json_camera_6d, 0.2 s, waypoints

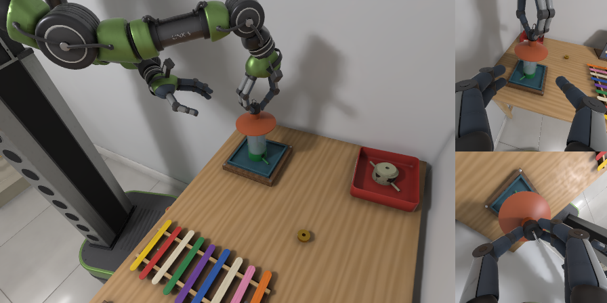R 77 -124 698, -9 79 61, -92 17 -36, 20, tips 0 -18 143, 12 18 146, -12 20 146. L -80 -145 753, 90 43 -2, -33 67 -66, 82, tips 0 50 145, 12 -49 147, -12 -49 146. Base. Camera 606, -13 -72 -68
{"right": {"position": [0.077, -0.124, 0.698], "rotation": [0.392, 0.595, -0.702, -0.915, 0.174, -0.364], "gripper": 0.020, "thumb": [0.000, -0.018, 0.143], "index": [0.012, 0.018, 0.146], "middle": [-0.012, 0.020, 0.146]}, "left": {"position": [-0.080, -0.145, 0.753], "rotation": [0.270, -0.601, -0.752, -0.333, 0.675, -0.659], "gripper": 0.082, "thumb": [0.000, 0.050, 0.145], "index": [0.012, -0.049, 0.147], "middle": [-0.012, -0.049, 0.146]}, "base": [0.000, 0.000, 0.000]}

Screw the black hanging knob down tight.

{"right": {"position": [0.077, -0.125, 0.696], "rotation": [0.492, 0.551, -0.674, -0.866, 0.236, -0.440], "gripper": 0.006, "thumb": [0.000, -0.011, 0.141], "index": [0.012, 0.012, 0.144], "middle": [-0.012, 0.014, 0.144]}, "left": {"position": [-0.080, -0.145, 0.753], "rotation": [0.269, -0.601, -0.752, -0.333, 0.675, -0.658], "gripper": 0.082, "thumb": [0.000, 0.050, 0.145], "index": [0.012, -0.049, 0.147], "middle": [-0.012, -0.049, 0.146]}, "base": [0.000, 0.000, 0.000]}
